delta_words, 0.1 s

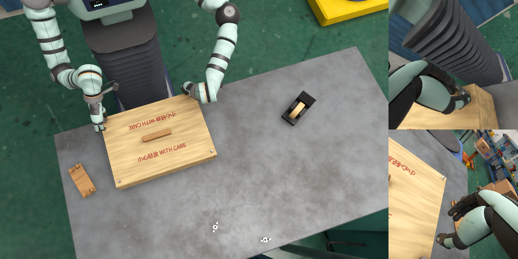R -334 1060 372, -1 100 0, -5 0 -100, 35, tips 13 16 104, 18 63 105, 3 63 105. L -5 1142 530, 1 100 0, 75 0 -66, 17, tips 22 -26 104, 15 -57 105, 4 -55 105. Base. Camera 2091, 1 95 31, 100 -1 0

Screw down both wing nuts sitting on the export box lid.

R right 1 tipaway 0 open 1t500500500i500500500m500500500 L right 2 away 2 ccw 1 open 2t493503501i502501500m500500500 B500500500
